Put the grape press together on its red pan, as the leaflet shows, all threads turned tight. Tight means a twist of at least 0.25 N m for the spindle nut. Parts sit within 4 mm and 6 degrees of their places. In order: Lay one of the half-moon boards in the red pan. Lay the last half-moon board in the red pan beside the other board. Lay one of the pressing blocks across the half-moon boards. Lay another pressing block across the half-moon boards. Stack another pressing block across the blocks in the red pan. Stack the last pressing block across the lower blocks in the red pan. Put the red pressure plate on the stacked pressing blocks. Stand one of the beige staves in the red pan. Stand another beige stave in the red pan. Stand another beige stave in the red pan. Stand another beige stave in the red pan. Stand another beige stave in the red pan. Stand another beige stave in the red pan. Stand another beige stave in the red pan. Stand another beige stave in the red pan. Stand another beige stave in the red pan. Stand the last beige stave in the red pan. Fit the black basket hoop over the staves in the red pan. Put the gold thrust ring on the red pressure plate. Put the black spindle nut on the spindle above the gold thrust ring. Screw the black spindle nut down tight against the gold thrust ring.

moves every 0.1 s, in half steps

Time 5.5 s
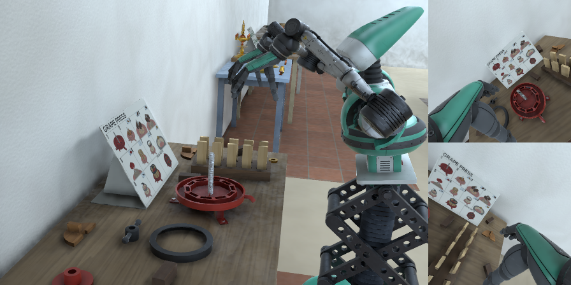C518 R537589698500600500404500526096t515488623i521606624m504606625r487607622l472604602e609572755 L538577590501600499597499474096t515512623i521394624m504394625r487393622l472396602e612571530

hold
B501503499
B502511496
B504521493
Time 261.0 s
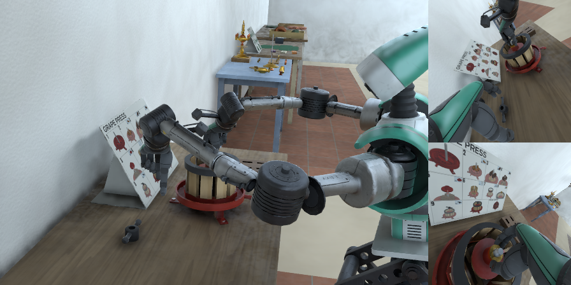C518 R508632607500600502466498594031t515521624i524568626m507567626r490542556l478542551e589590628 L477623529500600500514500401082t515501624i524404625m506405625r490460566l479461560e538591451

Rt500499500i500499500m500499500 L480524516500472500500t500489500i500511500m500511500
Ri500501500m500501500 L472538523500458500500t500494500i499502500m500503500r500500499
Rt500499500i500502500m500502500 L466548529501448502500t500484500i499507501m500507500r500500497l500500498
Rt500499500i500503500m500503500 L465556532501442502500t499498500i500503500m500503500r499500500l500499500e492502513
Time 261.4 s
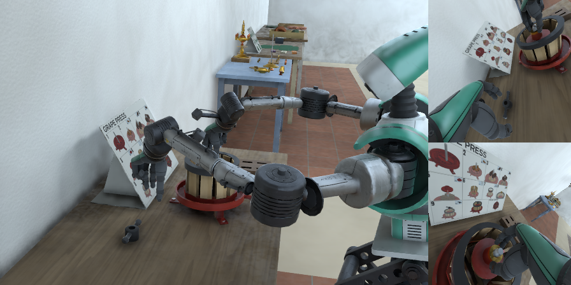C518 R508632607500600502466498594035t515519624i524569626m507569626r490542556l478542551e589590628 L470632534501600500545499411059t515488625i523413626m506414625r490460565l479461558e538593452

Rt500498500i500503500m500503500 L461556533500438500500t500492500i500505500m500505500r499500500
Rt500493500i500510500m500510500r500499504l500499503 L461556533500438500500t501482497i500510499m500511498r500499498l500500498
R503498501t500492500i500511500m500511500 L462558535499438503500t500503500i500500499m501500500r500500501l500501501
R503480503500498500500t500495500r500497504l501498506 L462558535499438503500
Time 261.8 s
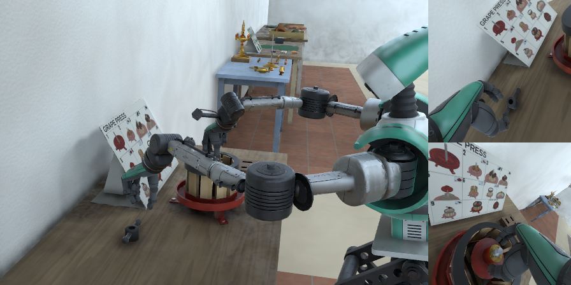C518 R508632607500600502466498594053t515512625i524580626m507580626r490541560l478541553e589590628 L462644541501600500580499440047t515481624i523419625m506420625r490460565l479461559e535594459

R508464510500494500500t500499500r500499505l500499503 L463558533501440502500i500495500m500494501r500500502
R521466522500484500500l500500503 L466554529501446502500
R534476541502470499500r500501503l500500502 L471548525499452503500t500502500
R548482561500456500500r500500502e579492584 L480542520499464503500e489508553
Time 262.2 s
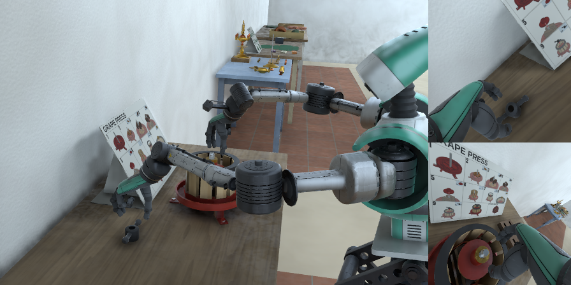C518 R513626613500600503451498587054t515512625i524582626m507581626r490540564l478540558e595588635 L455655547501600500596499473060t515490625i523415625m506416625r490460566l478461560e531597471

R561484576500446500500r500500502l500500501e606496594 L486536516499474503500
R569486584500440500500i499499500l500500501e624502589 L492520507
R571488585499436498500 L499506503500496500500
R571490585499436498500
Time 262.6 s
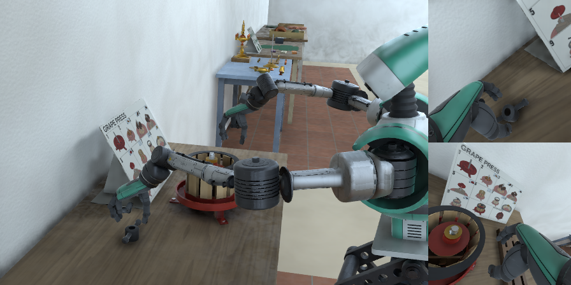C518 R527623631500600502418499557054t515512625i524581626m507582626r490540566l478540559e619588653 L453659548501600500598499481060t515491625i523415625m506416625r490460566l478461560e531598477

R569492586499436498500l501499501
R567492586499436498500
R568494588499438498500
R568496588500438500500
